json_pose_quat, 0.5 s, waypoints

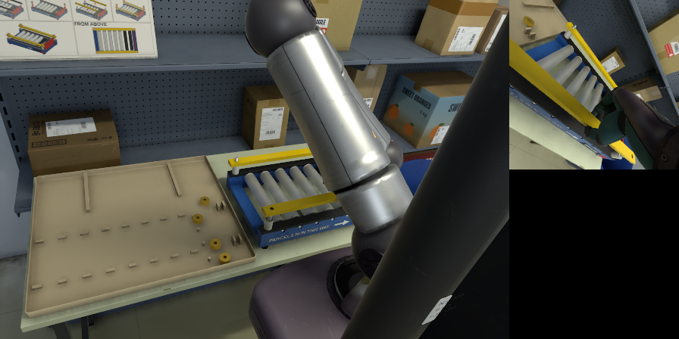R 382 -186 135, 3 -25 -97, 100 2 3, 11, tips 15 28 124, 15 62 125, 7 45 63, -10 42 56, -22 42 51. Base. Camera -157 358 710, 71 -38 -59, -39 -91 13
{"arm": {"position": [0.382, -0.186, 0.135], "rotation": [0.100, 0.696, 0.706, -0.081], "gripper": 0.011, "thumb": [0.015, 0.028, 0.124], "index": [0.015, 0.062, 0.125], "middle": [0.007, 0.045, 0.063], "ring": [-0.010, 0.042, 0.056], "little": [-0.022, 0.042, 0.051]}, "base": [0.000, 0.000, 0.000]}

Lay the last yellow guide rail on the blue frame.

{"arm": {"position": [0.381, -0.186, 0.129], "rotation": [0.098, 0.697, 0.706, -0.078], "gripper": 0.000, "thumb": [0.017, 0.048, 0.117], "index": [0.018, 0.042, 0.118], "middle": [0.007, 0.045, 0.062], "little": [-0.021, 0.042, 0.051]}}
